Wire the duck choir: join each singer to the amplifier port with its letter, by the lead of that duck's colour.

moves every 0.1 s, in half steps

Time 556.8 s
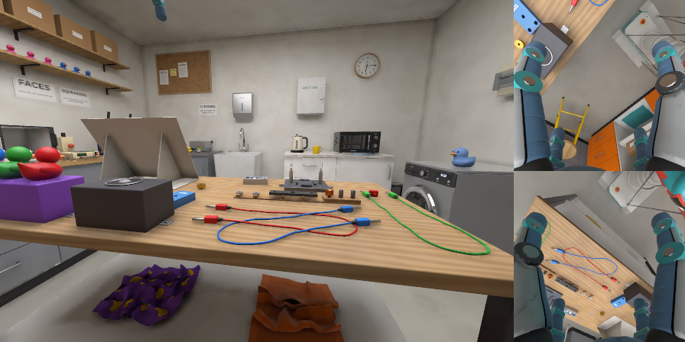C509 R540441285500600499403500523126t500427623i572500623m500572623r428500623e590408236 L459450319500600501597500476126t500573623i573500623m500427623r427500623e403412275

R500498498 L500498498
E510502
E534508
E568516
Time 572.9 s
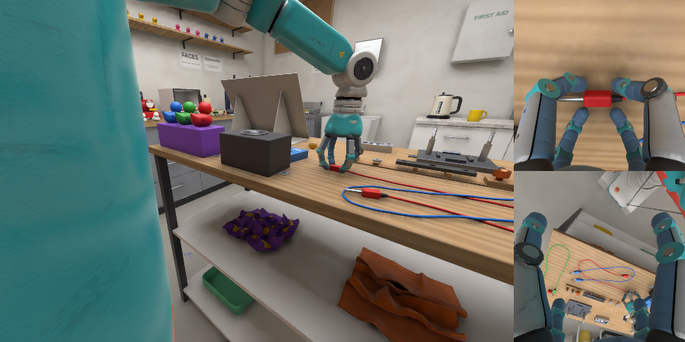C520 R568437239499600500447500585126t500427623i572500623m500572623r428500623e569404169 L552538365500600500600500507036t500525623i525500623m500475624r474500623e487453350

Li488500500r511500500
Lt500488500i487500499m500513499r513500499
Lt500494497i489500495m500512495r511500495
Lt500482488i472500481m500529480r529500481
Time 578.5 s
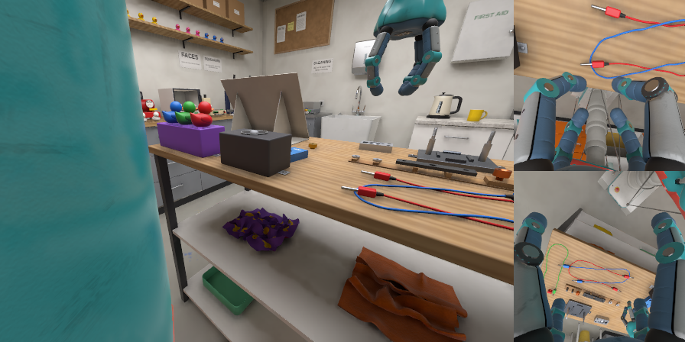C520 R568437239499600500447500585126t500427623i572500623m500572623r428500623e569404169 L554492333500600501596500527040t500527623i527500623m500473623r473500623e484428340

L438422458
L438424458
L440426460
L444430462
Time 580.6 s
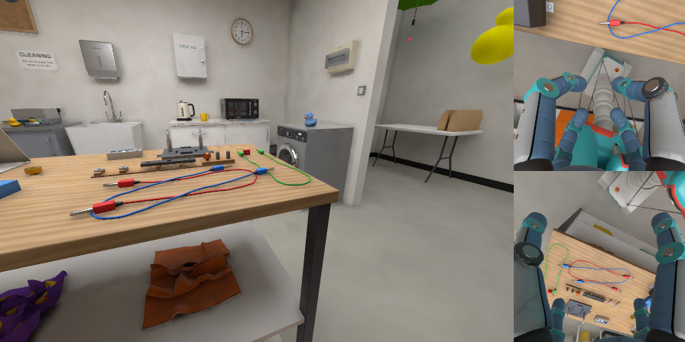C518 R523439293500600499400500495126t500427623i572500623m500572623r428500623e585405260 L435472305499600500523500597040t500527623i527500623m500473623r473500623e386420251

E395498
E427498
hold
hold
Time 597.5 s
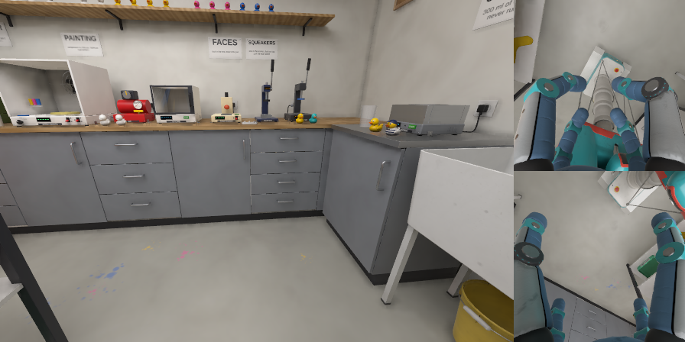C520 R523434293500600499400500499126t500427623i572500623m500572623r428500623e583400257 L435467307500600500526500597040t500527623i527500623m500473623r473500623e385414255

hold
hold
hold
hold
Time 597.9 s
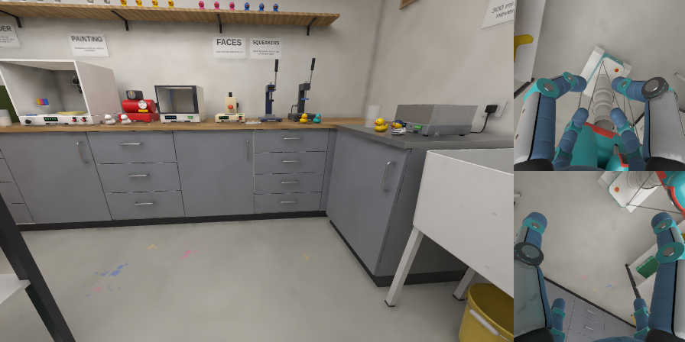C520 R523434292500600499400500499126t500427623i572500623m500572623r428500623e583400257 L436466307500600500526500596040t500527623i527500623m500473623r473500623e385414255

hold
B500500500
B503500504
B506500515
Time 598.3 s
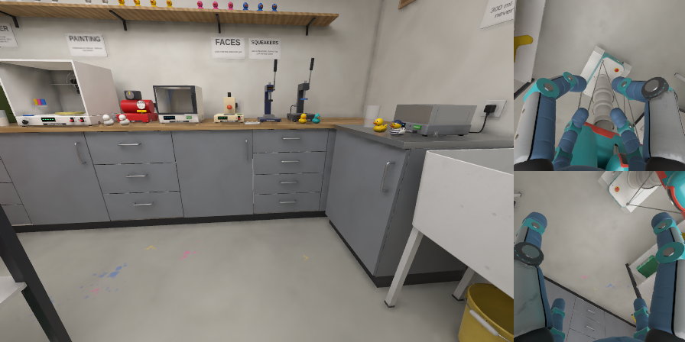C520 R522434293500600499400499498126t500427623i572500623m500572623r428500623e583400257 L435467307499600500525500597040t500527623i527500623m500473623r473500623e385414255

B511500523
B518502521
L500498502 B525502526
B532503531
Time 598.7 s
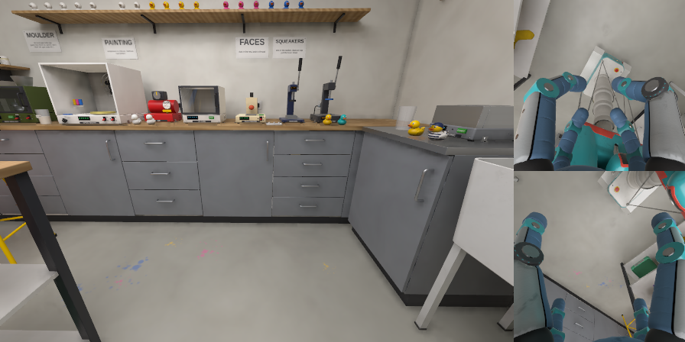C520 R525438296500600499400500498126t500427623i572500623m500572623r428500623e586405259 L438471310500600500526500597040t500527623i527500623m500473623r473500623e388419258

B537504537
R498498502 B542505544
B547506546
B551507549
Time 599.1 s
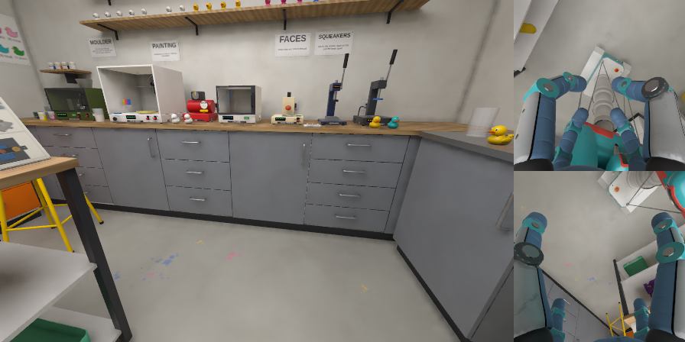C520 R523438295500600499400500497126t500427623i572500623m500572623r428500623e585405256 L436471308500600500525500597040t500527623i527500623m500473623r473500623e387419255

L498500502 B555508554
R498498500 B558510557
B561511558
B563513560
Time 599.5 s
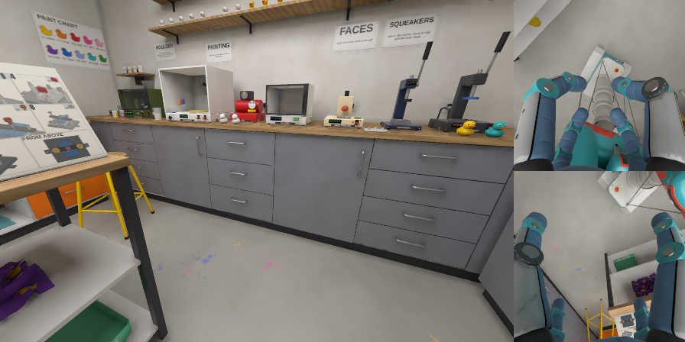C520 R523438297500600499400500496126t500427623i572500623m500572623r428500623e585405258 L435471309500600500524500597040t500527623i527500623m500473623r473500623e387419256

B565514563
B566516563
R498498498 B568518562
B568519561
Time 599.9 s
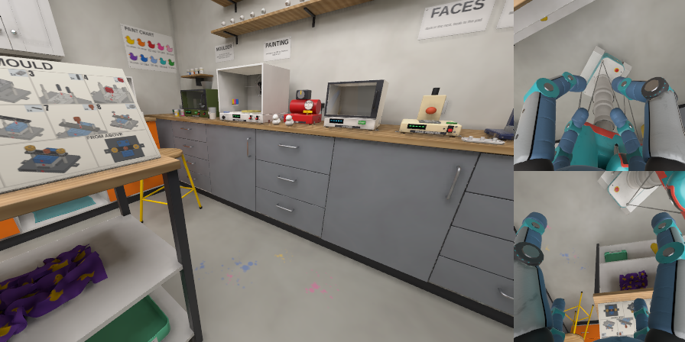C520 R527439301500600499400500495126t500427623i572500623m500572623r428500623e590406262 L440472312500600500523500597040t500527623i527500623m500473623r473500623e392420258

L498498500 B568520561
B566522559
B564523556
B561524551
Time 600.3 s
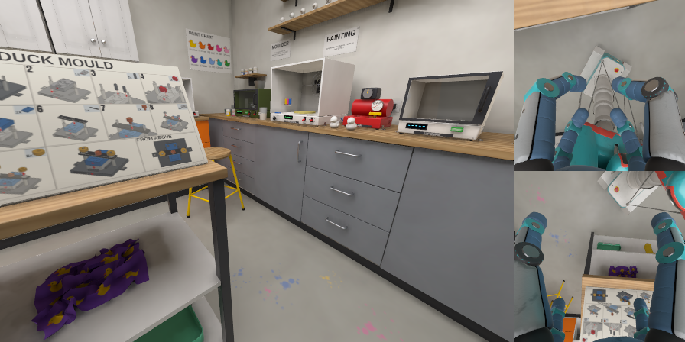C520 R528440293500600499400500497126t500427623i572500623m500572623r428500623e590407254 L440473306500600500525500597040t500527623i527500623m500473623r473500623e392420253

B558526547
B553527542
B549528537
B543529530
